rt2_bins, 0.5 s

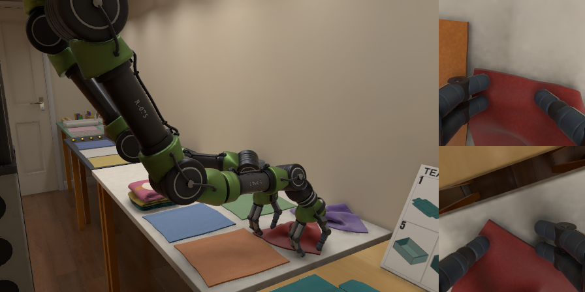R 651 -199 18, 1 -1 -100, -97 22 -1, 43, tips 0 -30 145, 12 30 147, -12 30 147. L 626 -19 19, 0 0 -100, 100 4 0, 44, tips 0 31 146, 12 -30 147, -12 -30 147. Base. Camera -56 -921 538, 48 85 -21, 87 -50 -3

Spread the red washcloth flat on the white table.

0 132 127 127 128 128 128 255 128 156 116 128 105 121 128 106 121 125 128 128 128 128 128 255 128 100 116 128 149 121 128 150 121 128 128 128
